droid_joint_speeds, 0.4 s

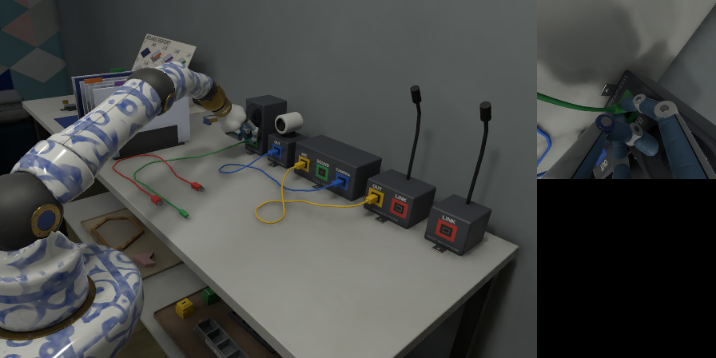R joints -25 67 22 43 120 -45 -118, 767 349 53, 68 0 -73, 73 0 68, 20, tips 0 28 102, 10 -6 140, -11 -7 140. Torso joints 437. Base. Camera -18 -616 513, 60 67 -44, 75 -65 4

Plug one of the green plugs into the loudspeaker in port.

[0.00, -0.17, -0.06, 0.34, -0.07, 0.09, 0.22, 0.88, 0.000, 0.000, 0.000, 0.000, 0.000, 0.000, 0.000, 0.000, 0.000, 0.000, 0.001, 0.000, -0.003]
